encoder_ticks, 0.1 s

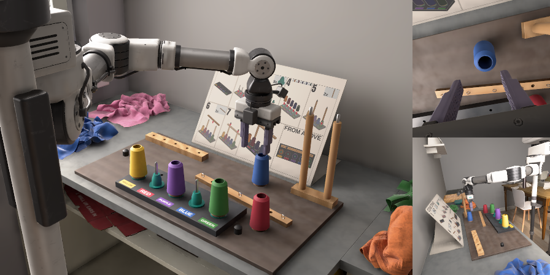R joints -38 90 95 89 90 85 130, 800 -56 131, 0 0 -100, 1 -100 0, 58. Torso joints 689. Base. Camera -161 -653 687, 71 56 -43, 63 -78 1
1610,3071,3127,3057,3071,3018,3522,58,689,0,0,2048

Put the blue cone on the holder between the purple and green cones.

1644,3067,3128,3006,3074,3013,3551,58,689,0,0,2048
